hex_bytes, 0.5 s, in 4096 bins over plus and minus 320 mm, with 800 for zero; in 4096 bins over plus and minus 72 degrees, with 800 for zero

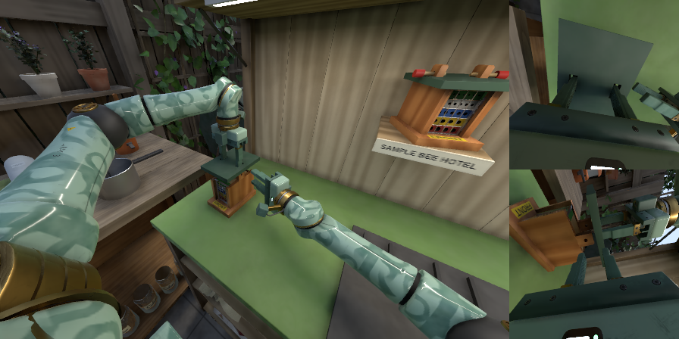R 3 331 435, -61 1 79, -2 -100 0, 31. L -80 305 499, -1 100 0, 80 1 -60, 60. Base. Head 34 34. Camera 1338, 0 57 82, 100 0 0

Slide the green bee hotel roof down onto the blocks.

800800800800800800B8F8008028208008008008B6800800800800800
